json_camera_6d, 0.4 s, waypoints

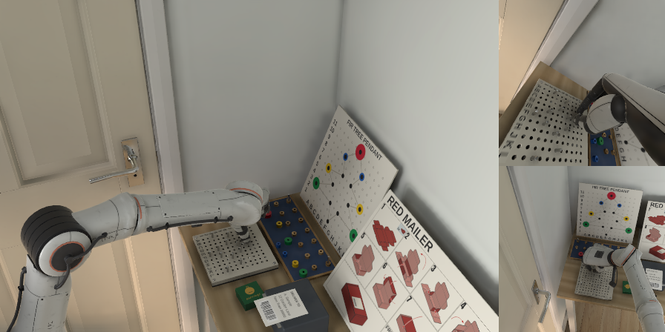R -10 175 1619, 15 71 69, -9 -68 72, 0, tips 22 54 176, 23 78 178, 9 63 92, -14 60 81, -31 59 74. Base. Camera 1169, -2 -79 -61
{"arm": {"position": [-0.010, 0.175, 1.619], "rotation": [-0.984, 0.175, 0.039, -0.093, -0.684, 0.724], "gripper": 0.000, "thumb": [0.022, 0.054, 0.176], "index": [0.023, 0.078, 0.178], "middle": [0.009, 0.063, 0.092], "ring": [-0.014, 0.060, 0.081], "little": [-0.031, 0.059, 0.074]}, "base": [0.000, 0.000, 0.000]}

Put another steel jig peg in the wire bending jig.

{"arm": {"position": [-0.010, 0.161, 1.608], "rotation": [-0.984, 0.176, 0.039, -0.093, -0.684, 0.724], "gripper": 0.001, "thumb": [0.022, 0.051, 0.176], "index": [0.023, 0.082, 0.178], "middle": [0.009, 0.063, 0.095], "ring": [-0.014, 0.059, 0.083], "little": [-0.030, 0.057, 0.077]}, "base": [0.000, 0.000, 0.000]}
